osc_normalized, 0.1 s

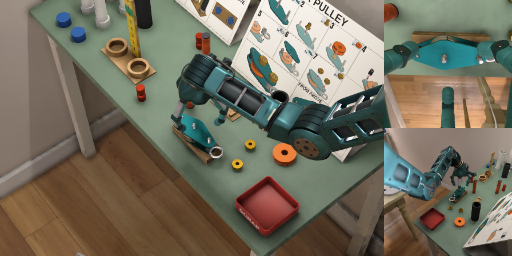R 594 66 96, 0 0 -100, -83 56 0, 81, tips 0 -49 152, 42 24 153, -42 24 152. Base. Camera -105 724 1316, 45 -41 -80, -70 -71 -3

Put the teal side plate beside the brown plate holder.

[0.001, 0.003, -0.025, 0.000, 0.000, 0.007, -0.10, 0.000, 0.000, 0.000, 0.000, 0.000, 0.000, 0.000, 0.000, 0.000, 0.000, 0.000, 0.000]
